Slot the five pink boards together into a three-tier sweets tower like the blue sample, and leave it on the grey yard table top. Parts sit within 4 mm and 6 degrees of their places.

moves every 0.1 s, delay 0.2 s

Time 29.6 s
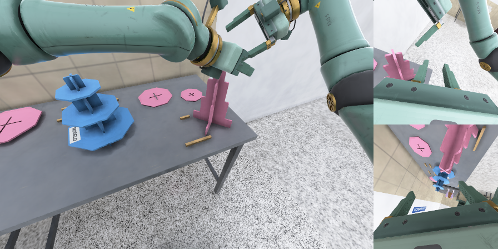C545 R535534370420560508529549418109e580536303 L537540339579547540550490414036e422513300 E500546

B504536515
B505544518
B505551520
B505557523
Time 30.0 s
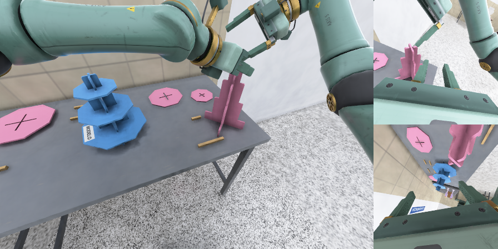C545 R535534370420560508529549418109e578536304 L537540339579547540550490414036e421513300 E500546

R498499499 B505562525
B506566526
B506570528
B506573530
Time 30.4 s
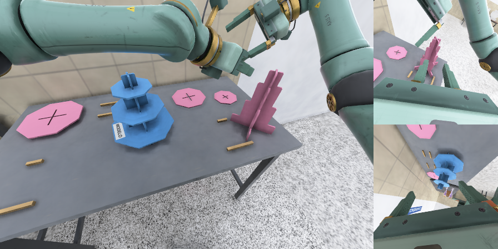C545 R535534370420560508529549418109e577536304 L537540339579547540550490414036e420513300 E500546

B506574530
B506574530
B506573529
B506572529
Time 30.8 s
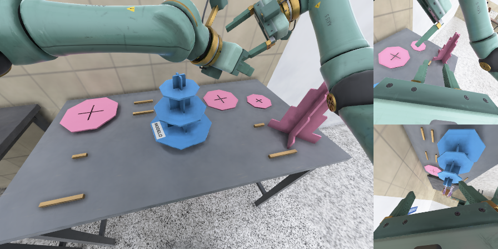C545 R535534370420560508529549418109e577536304 L537540339579547540549490414036e420513299 E500546

B506570528
B506567527
B506562525
B505556523
